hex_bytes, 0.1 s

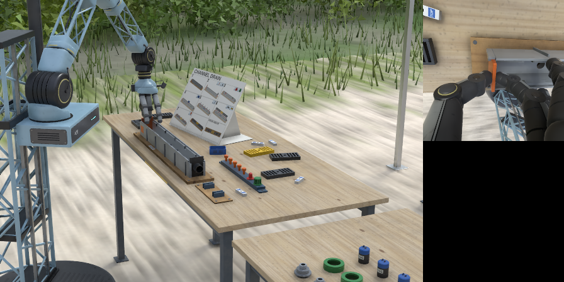R -297 833 3055, 4 99 -13, 39 -13 -91, 0, tips 0 -12 175, 30 95 176, 0 10 177, -30 95 176. Base. Camera 925, 0 30 96, 100 0 0

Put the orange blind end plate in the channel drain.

800800800800800800FCF8007D980E800800800800840810800800800800800800
